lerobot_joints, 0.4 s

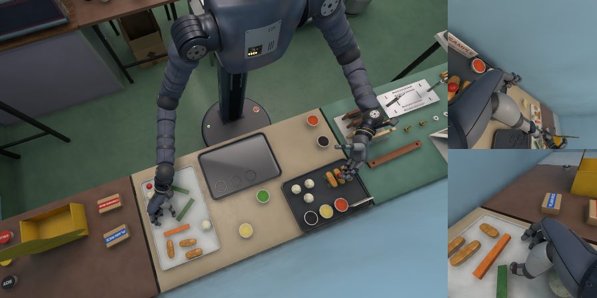R joints -5 26 19 90 1 -46 87, 511 -550 29, 63 11 -77, 18 -98 0, 34, tips 15 13 124, 15 80 125, 6 44 74, -10 41 66, -22 40 60. L joints 15 37 -19 93 109 -39 40, 570 152 222, 4 -99 9, -93 0 36, 96, tips 15 12 123, 21 -106 124, 4 -106 125, -13 -107 122, -28 -104 102. Torso joints 785. Base. Camera 620 -319 1041, -29 10 -95, 36 93 -1
{"right_j1.pos": -5.0, "right_j2.pos": 25.6, "right_j3.pos": 18.6, "right_j4.pos": 89.8, "right_j5.pos": 0.8, "right_j6.pos": -45.7, "right_j7.pos": 86.6, "right_grip.pos": 35, "right_thumb_x.pos": 15.2, "right_thumb_y.pos": 13.4, "right_thumb_z.pos": 124.2, "right_index_x.pos": 15.3, "right_index_y.pos": 80.1, "right_index_z.pos": 125.3, "right_middle_x.pos": 5.8, "right_middle_y.pos": 43.8, "right_middle_z.pos": 74.0, "right_ring_x.pos": -9.8, "right_ring_y.pos": 40.6, "right_ring_z.pos": 65.8, "right_little_x.pos": -21.7, "right_little_y.pos": 39.5, "right_little_z.pos": 59.9, "left_j1.pos": 15.3, "left_j2.pos": 37.1, "left_j3.pos": -18.6, "left_j4.pos": 92.6, "left_j5.pos": 109.3, "left_j6.pos": -39.3, "left_j7.pos": 40.1, "left_grip.pos": 100, "left_thumb_x.pos": 15.0, "left_thumb_y.pos": 12.0, "left_thumb_z.pos": 123.1, "left_index_x.pos": 21.1, "left_index_y.pos": -105.7, "left_index_z.pos": 124.2, "left_middle_x.pos": 4.0, "left_middle_y.pos": -106.2, "left_middle_z.pos": 125.3, "left_ring_x.pos": -12.6, "left_ring_y.pos": -106.9, "left_ring_z.pos": 121.5, "left_little_x.pos": -28.1, "left_little_y.pos": -104.4, "left_little_z.pos": 102.2, "t1.pos": 785.2, "forward.pos": 0.0, "left.pos": 0.0, "turn_left.pos": 0.0}

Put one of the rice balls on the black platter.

{"right_j1.pos": -8.0, "right_j2.pos": 27.8, "right_j3.pos": 20.0, "right_j4.pos": 95.8, "right_j5.pos": 3.6, "right_j6.pos": -49.8, "right_j7.pos": 86.9, "right_grip.pos": 35, "right_thumb_x.pos": 15.3, "right_thumb_y.pos": 13.4, "right_thumb_z.pos": 124.0, "right_index_x.pos": 15.3, "right_index_y.pos": 80.3, "right_index_z.pos": 125.3, "right_middle_x.pos": 5.8, "right_middle_y.pos": 43.8, "right_middle_z.pos": 74.0, "right_ring_x.pos": -9.8, "right_ring_y.pos": 40.7, "right_ring_z.pos": 65.4, "right_little_x.pos": -21.5, "right_little_y.pos": 39.5, "right_little_z.pos": 59.5, "left_j1.pos": 15.2, "left_j2.pos": 37.1, "left_j3.pos": -18.6, "left_j4.pos": 92.6, "left_j5.pos": 109.3, "left_j6.pos": -39.3, "left_j7.pos": 40.0, "left_grip.pos": 100, "left_thumb_x.pos": 15.0, "left_thumb_y.pos": 12.0, "left_thumb_z.pos": 123.1, "left_index_x.pos": 21.1, "left_index_y.pos": -105.6, "left_index_z.pos": 124.2, "left_middle_x.pos": 4.0, "left_middle_y.pos": -106.2, "left_middle_z.pos": 125.3, "left_ring_x.pos": -12.6, "left_ring_y.pos": -106.9, "left_ring_z.pos": 121.5, "left_little_x.pos": -28.1, "left_little_y.pos": -104.4, "left_little_z.pos": 102.2, "t1.pos": 785.5, "forward.pos": 0.0, "left.pos": 0.0, "turn_left.pos": 0.0}
